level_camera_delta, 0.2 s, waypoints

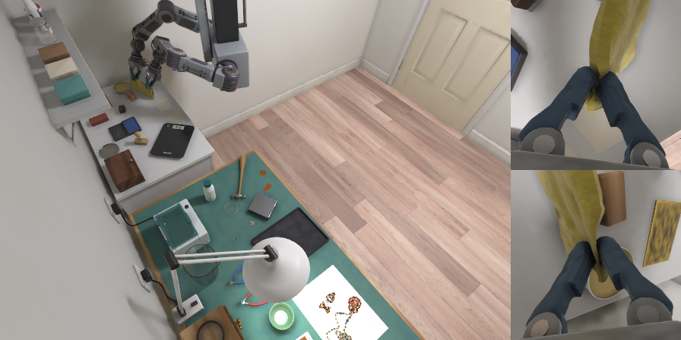R -689 1035 1410, -24 81 -53, -45 -58 -68, 2. L -593 1035 1340, -49 82 -28, 47 52 71, 1. Base. Camera 1182, 0 81 59, 100 1 0

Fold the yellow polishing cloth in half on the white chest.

R500500500500500500503 L500500499500500500499 B500500500
